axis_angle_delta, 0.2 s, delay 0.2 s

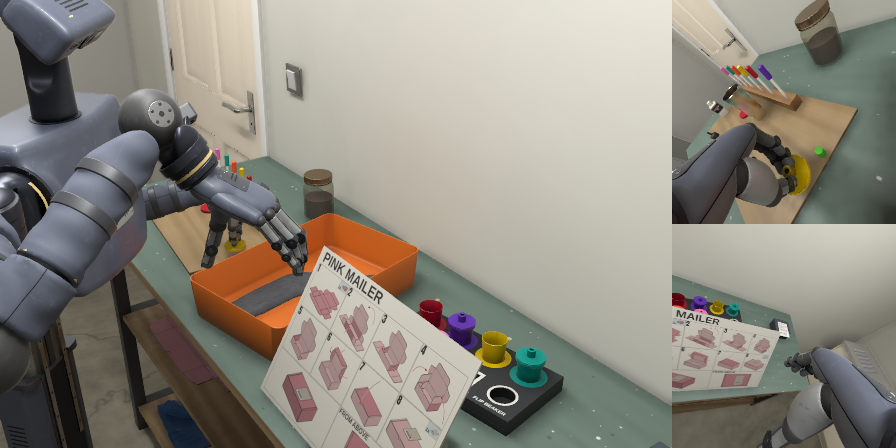R 459 -200 1321, 0 0 -100, 97 26 0, 96, tips 15 -12 123, 21 106 124, 4 106 125, -13 107 122, -28 104 102. L 105 518 945, 0 0 -100, 29 -96 0, 8, tips 16 -36 124, 24 -59 125, 7 -57 125, -10 -40 60, -21 -39 55. Base. Camera 792 -974 1783, -24 86 -44, 96 26 -2

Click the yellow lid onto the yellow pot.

left position: 4.6 1.1 7.7; rotation: 0.02 -0.01 -1.00 8.4; gripper: 0.0; thumb: 0.0 -1.2 -0.4; index: -0.2 0.6 -0.2; middle: -0.1 0.6 -0.2; ring: 0.0 -0.1 -0.3; little: 0.0 -0.1 -0.3
base: 0.0 0.0 0.0
